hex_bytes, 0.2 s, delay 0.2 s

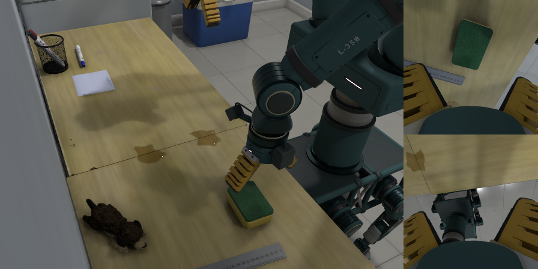R 11 386 932, 0 100 0, -44 0 90, 87. L 129 516 496, 1 100 0, 85 -1 52, 87. Camera 1381, 2 64 77, 100 -3 0

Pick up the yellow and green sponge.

80080080080080080000A7FF7FC8107ED7FB821009
